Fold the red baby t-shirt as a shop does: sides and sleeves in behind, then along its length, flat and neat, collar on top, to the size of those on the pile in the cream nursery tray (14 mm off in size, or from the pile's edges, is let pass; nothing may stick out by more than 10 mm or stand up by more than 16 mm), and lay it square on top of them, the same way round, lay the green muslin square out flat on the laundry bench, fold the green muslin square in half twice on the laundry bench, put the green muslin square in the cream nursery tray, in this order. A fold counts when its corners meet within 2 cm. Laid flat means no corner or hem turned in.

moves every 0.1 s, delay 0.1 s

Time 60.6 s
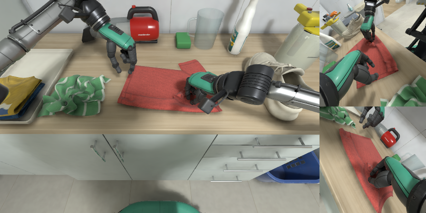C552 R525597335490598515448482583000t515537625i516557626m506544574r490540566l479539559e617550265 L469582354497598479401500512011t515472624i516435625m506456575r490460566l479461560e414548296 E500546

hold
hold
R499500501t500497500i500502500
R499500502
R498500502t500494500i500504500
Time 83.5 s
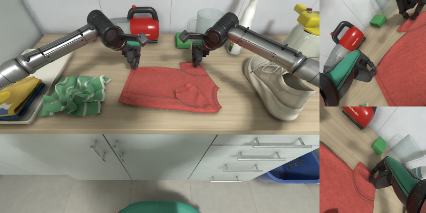C552 R536599384500600500490500599000t515540622i516556623m507544563r490541557l478541551e591552292 L474596377500600500467500405000t516460623i517446623m507455562r490457556l478458551e408552291 E500546

Rr500502499
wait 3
R500498499r499500500 L500499500501500500500
R500496499
R500494499 L500499499501500499500
R499493498 L499499499502499499500
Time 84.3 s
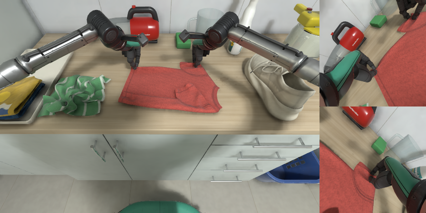C552 R536598384500600500490500599000t515540622i516555623m507545563r490543556l478541551e591551292 L474595377500600501467501405000t516460623i517446623m507455562r490457556l478458551e408552291 E500546

R499491497 L499499499502499499500
R499491497 L500499499502500499500
R499491496502501500500 L500499499502500499500
R499490495503502500500 L500499499503499499500
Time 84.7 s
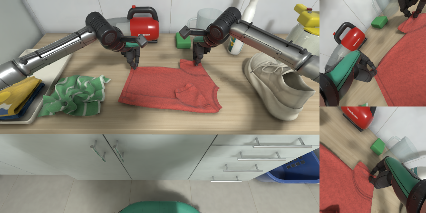C552 R536595383500600500490500599000t515540622i516555623m507545563r490543556l478541551e592550291 L474595376501600504468504405000t516460623i517446623m507455562r490457556l478458551e407553290 E500546

R499490494504503501500 L500499499
R499491493504502501500i503486495 L500499498502500500500
R499492493503502500500 L499499499502500500500
R499492493503502500500t502514495 L499499499502499499500
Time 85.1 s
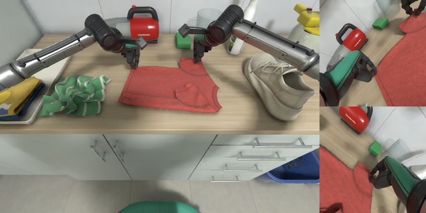C552 R535591380499600506493494600000t515540622i516555623m507545563r490543556l478541551e595550290 L474595376502600507469507405000t516460623i517446623m507455562r490457556l478458551e405553289 E500546

R499493494503502500500e506496497 L500499499502499499500
R499494495502501500500i501486494
Rt501515494 L500499500
R500499499i501485494
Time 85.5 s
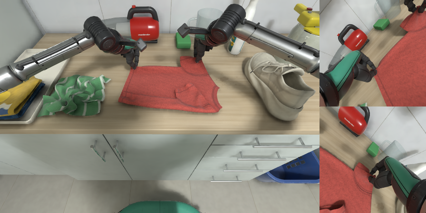C552 R535588378500599510496490599000t516540623i518555624m507545563r490543556l478541551e597549288 L474595376503599510470510405000t516460623i517446623m507455562r490457556l478458551e404554288 E500546

R500500499500500500500
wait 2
Rt502516494
hold
R499497497501501500500 L500499499502500499500
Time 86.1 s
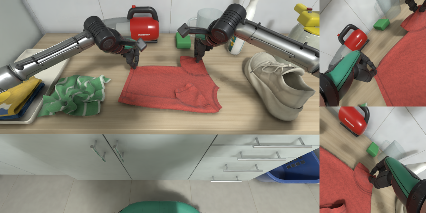C552 R535587378500599510496490599000t515539623i517555624m507545563r490543556l478541551e598549288 L474594376503599510470510405000t516460623i517446623m507455562r490457556l478458551e404554288 E500546

R499495494503501500500 L500499498503500499500
R499495492503501500500 L499498497503499499500
R499495491503502500500 L499498497503499499500
R499494490504502500500 L499498497503500499500
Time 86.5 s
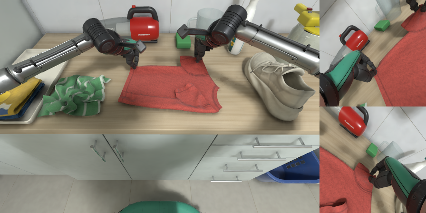C552 R535586376500599513497487599000t515540623i517555624m507545563r490543556l478541551e599549287 L474594376504599513471514405000t516460623i517446623m507455562r490457556l478458551e403554287 E500546

R499494489504501500500i502484493 L499498497504500499500
R499495488504502500500 L499498497504499498500
R499495488505502500500 L499499496504499498500
R499496488505502500500 L499499496505499499500
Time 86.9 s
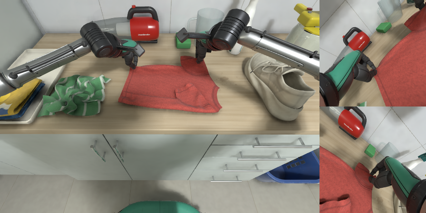C552 R534584371500598520500480598000t515540623i516555624m507545563r490543556l478541551e602549284 L473593375506598519472519406000t516460623i517446623m507455562r490457556l478458551e401555285 E500546

R499498487504502500500 L499499496505499499500
R498499486505502500500 L499499496505499498500
R498499485505503500500 L499500495505499498500
R498501484505503500500 L499500495505499498500
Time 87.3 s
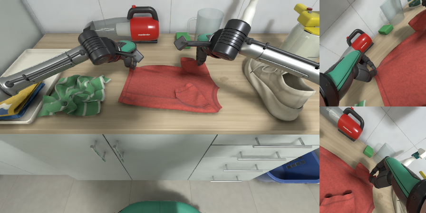C552 R534582366501596527503473596000t514540623i516555624m507545563r490543556l478541551e605550282 L473593373507596526474527407000t516460623i517446623m507455562r490457556l478458551e398557282 E500546

R497502484506503499500e504501496 L499501494505499499500
R498503484506504499500 L499500495506499499500
R498503485505504500500 L500500495506499498500
R498505485505503499500 L500500495505499498500
